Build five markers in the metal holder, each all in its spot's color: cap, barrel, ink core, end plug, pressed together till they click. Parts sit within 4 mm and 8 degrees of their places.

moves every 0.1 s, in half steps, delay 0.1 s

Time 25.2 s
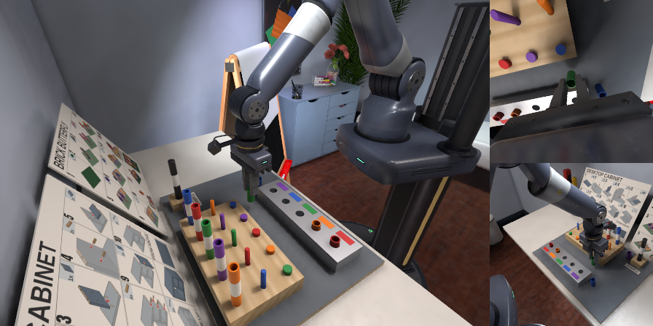C531 R506599379501600501445500583018e553475404

R582478457499504498500
R577484460499506498500
R570490464
R558498471500504500500
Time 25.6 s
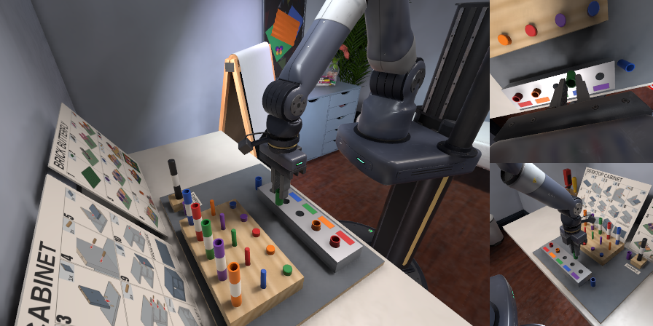C531 R523594369501600501448499585018e564468400

R543504479
R525508488
R513510495
R504508500
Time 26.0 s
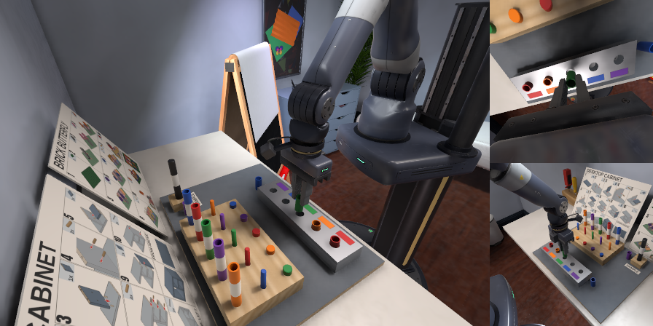C531 R533595364500600501449499586018e569467397

hold
hold
R501500502
hold
hold
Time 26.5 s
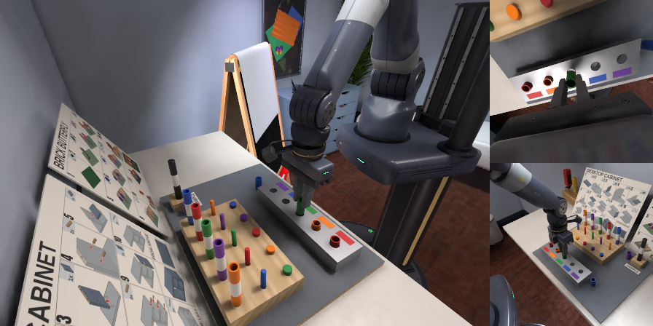C531 R533596364501600501449499586018e568468396

R499502503
R499504503499500498500
R499508503
R501512502
